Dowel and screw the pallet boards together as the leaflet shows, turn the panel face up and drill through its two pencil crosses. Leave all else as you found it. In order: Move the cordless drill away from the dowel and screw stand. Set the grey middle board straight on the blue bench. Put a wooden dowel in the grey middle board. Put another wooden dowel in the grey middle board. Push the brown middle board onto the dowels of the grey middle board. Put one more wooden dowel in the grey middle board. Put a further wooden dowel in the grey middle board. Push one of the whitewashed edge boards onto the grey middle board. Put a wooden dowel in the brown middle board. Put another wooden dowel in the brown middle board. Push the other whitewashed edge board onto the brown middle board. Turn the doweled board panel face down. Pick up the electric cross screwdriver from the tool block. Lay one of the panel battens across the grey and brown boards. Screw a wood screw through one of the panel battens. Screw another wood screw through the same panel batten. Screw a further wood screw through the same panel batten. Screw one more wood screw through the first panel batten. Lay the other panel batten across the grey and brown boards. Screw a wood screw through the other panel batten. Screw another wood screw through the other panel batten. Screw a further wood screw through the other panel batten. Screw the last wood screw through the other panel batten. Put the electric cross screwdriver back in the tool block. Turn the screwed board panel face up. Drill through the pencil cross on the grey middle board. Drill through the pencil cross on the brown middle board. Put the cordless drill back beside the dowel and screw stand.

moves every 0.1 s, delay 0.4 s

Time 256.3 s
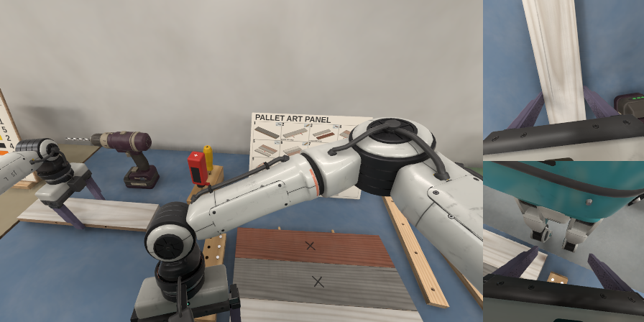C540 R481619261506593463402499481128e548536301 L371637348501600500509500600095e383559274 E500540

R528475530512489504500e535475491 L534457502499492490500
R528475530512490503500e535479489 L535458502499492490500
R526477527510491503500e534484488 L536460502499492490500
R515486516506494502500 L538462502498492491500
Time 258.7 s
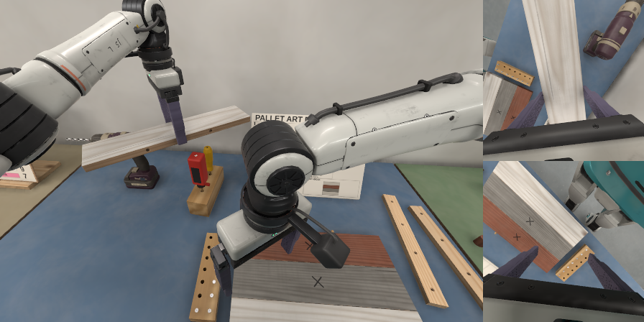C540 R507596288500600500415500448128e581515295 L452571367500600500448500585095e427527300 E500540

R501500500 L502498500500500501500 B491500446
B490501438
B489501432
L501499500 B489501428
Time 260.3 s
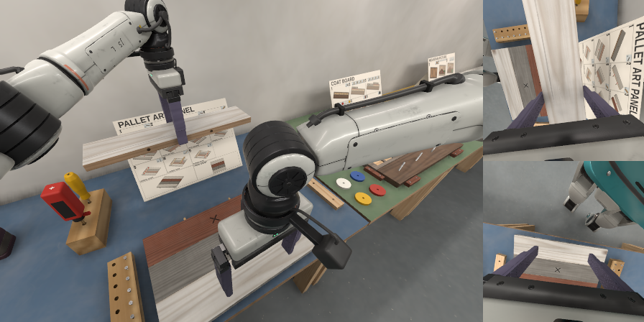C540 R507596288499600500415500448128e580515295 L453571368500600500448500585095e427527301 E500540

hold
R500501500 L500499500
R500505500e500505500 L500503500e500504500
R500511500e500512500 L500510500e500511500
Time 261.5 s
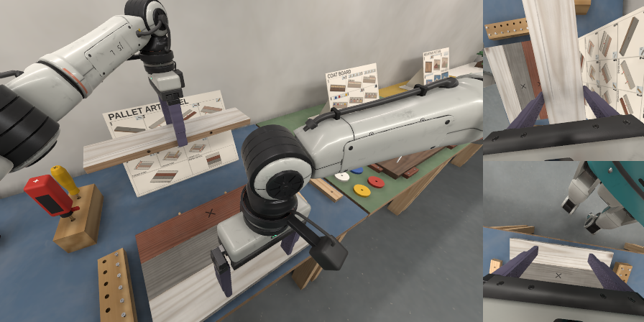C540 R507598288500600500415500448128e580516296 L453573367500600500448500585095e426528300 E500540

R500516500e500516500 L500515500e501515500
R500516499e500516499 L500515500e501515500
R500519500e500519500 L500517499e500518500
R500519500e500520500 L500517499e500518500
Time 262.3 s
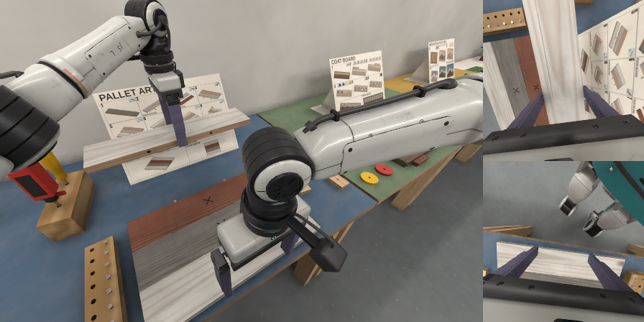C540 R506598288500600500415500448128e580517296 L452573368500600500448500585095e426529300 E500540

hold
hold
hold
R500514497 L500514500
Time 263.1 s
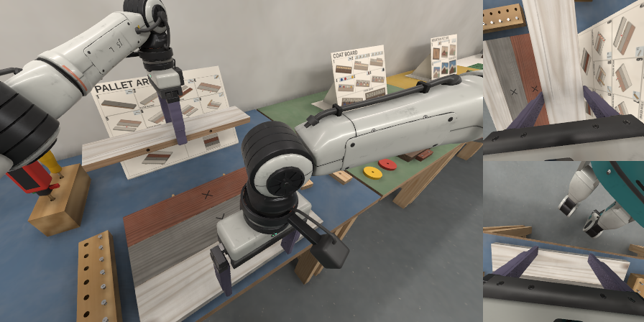C540 R506597288500600500415500448128e580515295 L452572367500600500448500585095e427527300 E500540

R499515502 L500533500
R499508502 L499533500
L499530499
R500500500 L499517499
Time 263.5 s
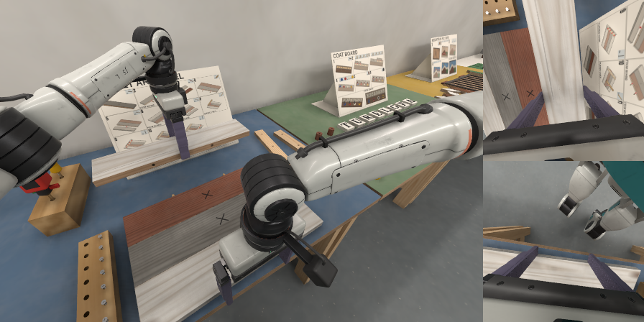C540 R506608288500600500415500448128e579521297 L452586367500600500448500585095e423535300 E500540

L500504500
hold
hold
hold
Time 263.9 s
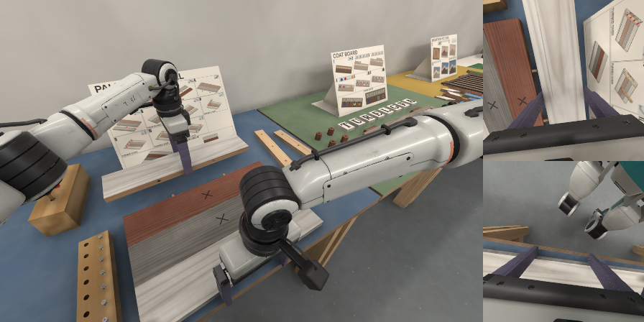C540 R506612288500600500415500448128e578524298 L452599367500600500448500585095e421543299 E500540

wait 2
L509507499
L516516498
L516518498500500500500
L512514498
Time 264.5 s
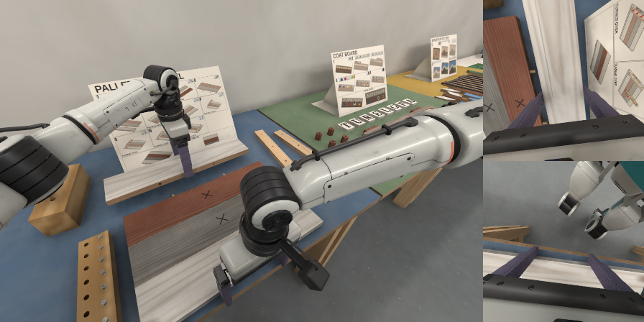C540 R506612288500600500415500448128e578524298 L452602367500600500448500585095e421544299 E500540

L507511498
L503508498500500500510
L501504498500500500508
hold
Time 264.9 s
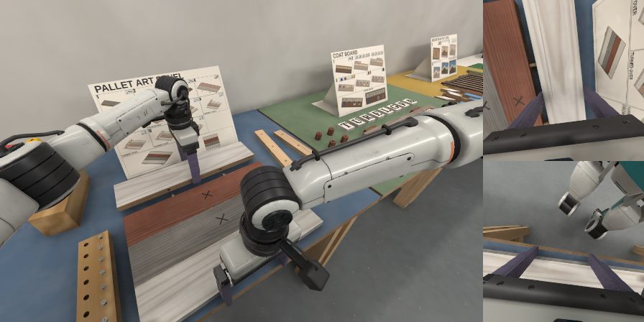C540 R506612288500600500415500448128e578524298 L458608367500600500448500585095e423547300 E500540

L500499500
hold
hold
hold
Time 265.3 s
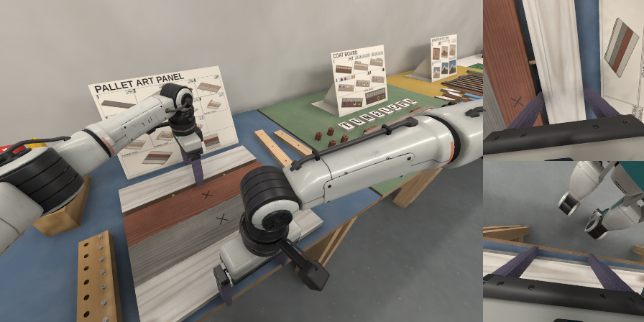C540 R506612288500600500415500448128e578524298 L459612366500600500448500585104e424549299 E500540

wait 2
L500488500
L500478500500502500525
L499480499500508501500
L499489499500514502500
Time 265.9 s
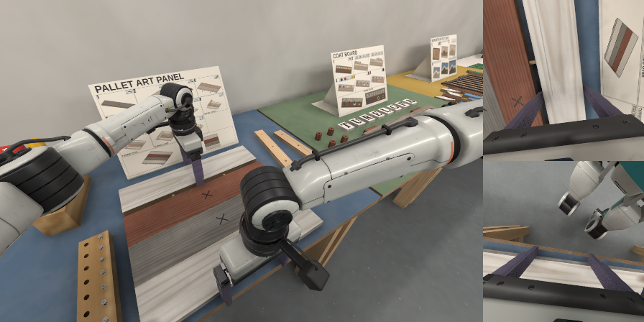C540 R506612288500600500415500448128e578524298 L459611366500600500448500585103e424549300 E500540

L499494499500517503500
L500495499500518503500
L500495499499518503500
L499496499499517503500
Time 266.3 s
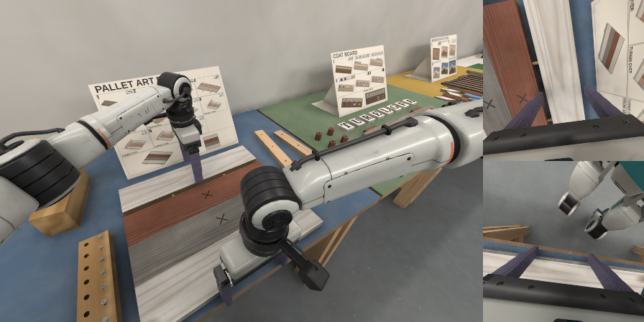C540 R506612288500600500415500448128e578524298 L459605366500600501453499588103e424546300 E500540

L499496499499517503500
L499495499499518503500
L500495499498518503500
L500496499498518502500
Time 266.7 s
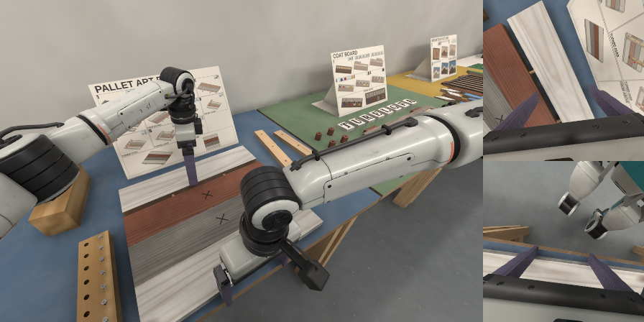C540 R506612288500600500415500448128e578524298 L459602365495600501478498598128e425543300 E500540

L500496499498518502500
L499496499498518503500
L499496499497518503500
L499496500497517502500
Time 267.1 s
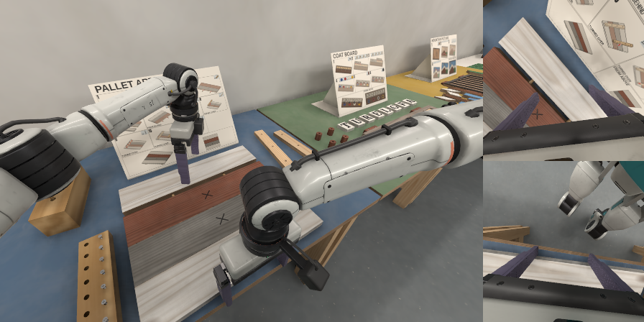C540 R506612288500600500415500448128e578524298 L458600365491600501502499600128e426542301 E500540

L499496499497517502500
L500496499497518502500
L500496499497518502500
L499496499497517502500
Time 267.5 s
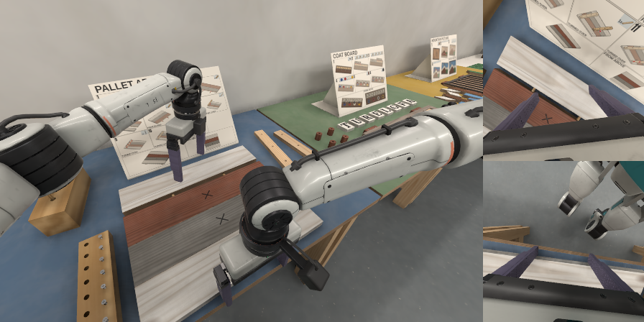C540 R506612288500600500415500448128e578524298 L458599365488599500530504595128e428540301 E500540

L499496499497517502500
L499496499496517502500
L499496499496518502500
L500496499496518502500
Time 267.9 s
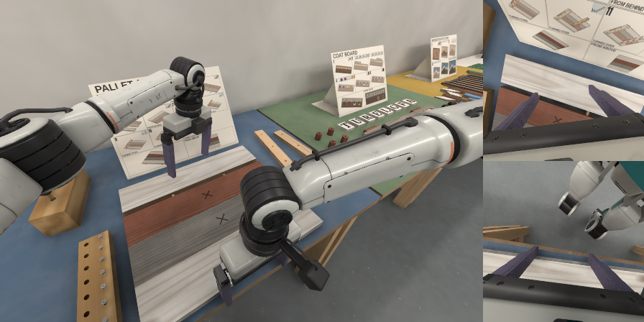C540 R506612288500600500415500448128e578524298 L458597364484599499558510581128e429538301 E500540

L500496498496517501500
L500496499496517501500
L498496499496518502500
L499497499496518502500
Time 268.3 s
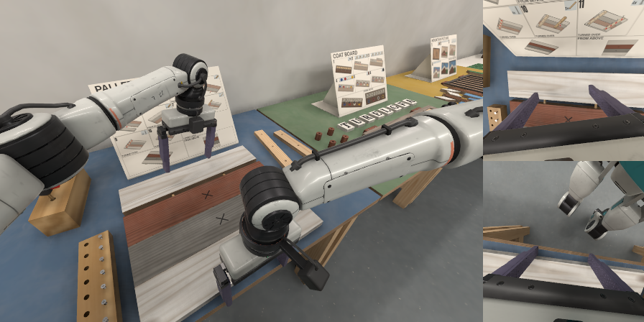C540 R506612288500600500415500448128e578524298 L457595364481598498577516562128e431536301 E500540

L499497499496517501500
L499497499496517501500
L499497499496517502500
L500497500496517502500
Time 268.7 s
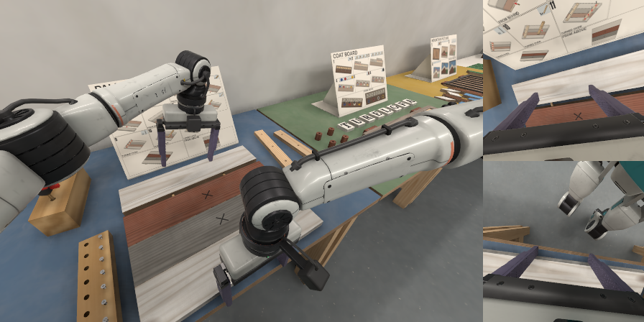C540 R506612288500600500415500448128e578524298 L457593363478597498590521537128e432535302 E500540

L500497500496518501500
L499497499496518501500
L498497500496517501500
L499498500496517501500
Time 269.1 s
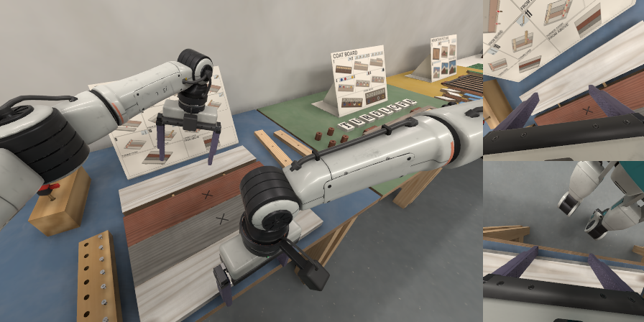C540 R506612288500600500415500448128e578524298 L457592363475597498596525511128e433534302 E500540

L499498500496518502500
L499498500497518502500
L499499501497517501500
L499499501497517501500
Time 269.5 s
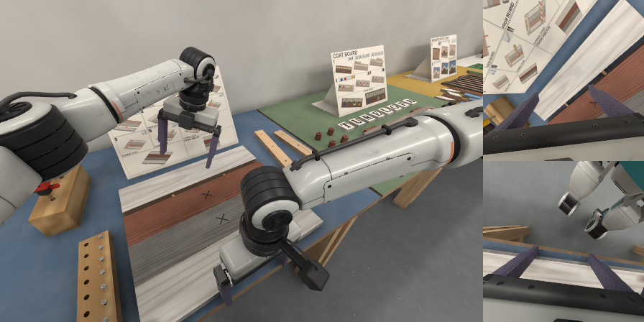C540 R506612288500600500415500448128e578524298 L456591363473596499595527482128e433533302 E500540

L499499501497518502500
L499499501497518502500
L498500502497518502500
L498500502497517502500
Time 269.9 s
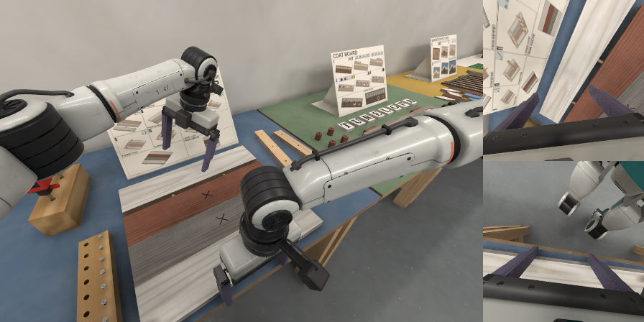C540 R506612288500600500415500448128e578524298 L456590363471596502585527456128e431532301 E500540

L498500502497517502500
L499501503498518502500
L499502503498518503500
L498502503497517503500
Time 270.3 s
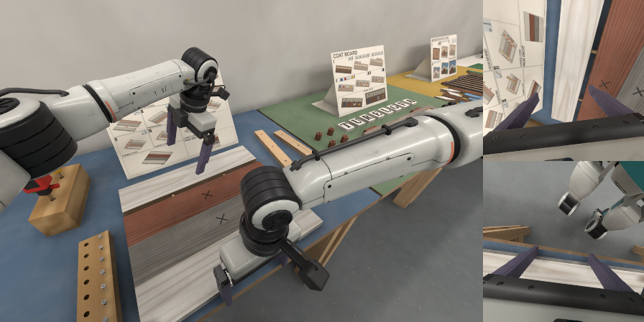C540 R506612288500600500415500448128e578524298 L455590363469595506569527432128e429532301 E500540

L498502504497517503500
L498502504498518503500
L498503504498518503500
L498503505498517503500
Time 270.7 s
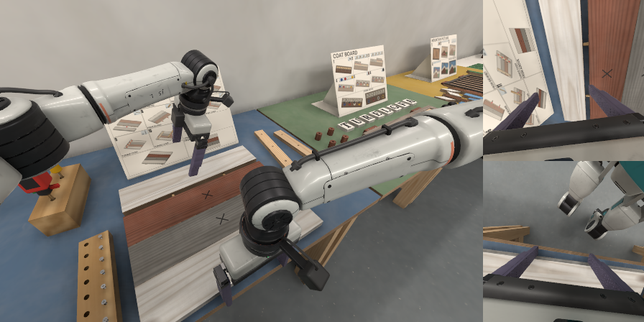C540 R506612288500600500415500448128e578524298 L455590364468594511549526417128e427531301 E500540

L498504506498517504500
L497504506498518504500
L498505506498518504500
L498505506497517504500
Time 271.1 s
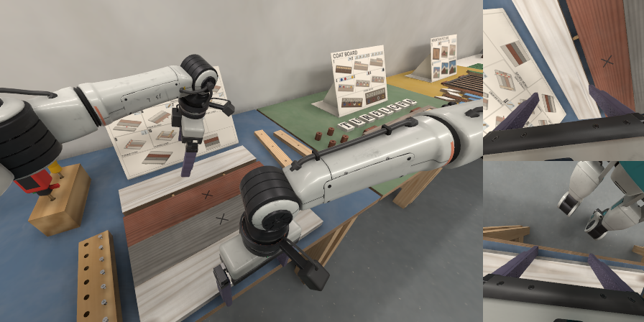C540 R506612288500600500415500448128e578524298 L454591366467593516524525406128e425531301 E500540

L498506506497517504500
L497506507498517504500
L497506507497517504500
L498506507497516504500
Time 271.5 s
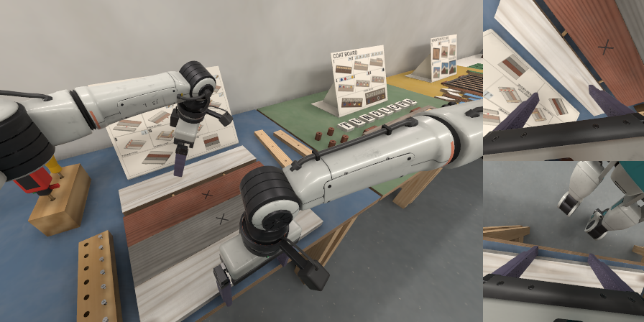C540 R506612288500600500415500448128e578524298 L453593369466591523492522403128e422531300 E500540

L499504505499510502500
hold
L500500500500500500500
hold
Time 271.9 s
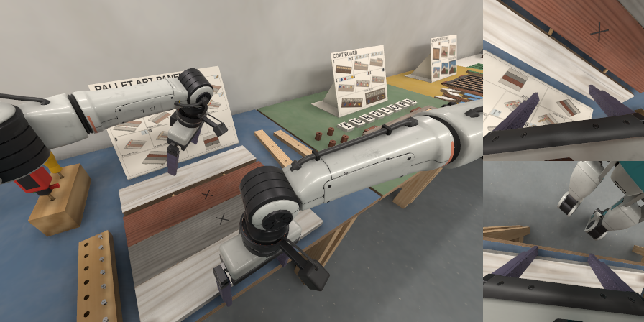C540 R506612288500600500415500448128e578524298 L452595372467590528465516408128e421532300 E500540

L500500500500501501500
L499503503499508502500
L498506507497514503500
L497508509496517503500
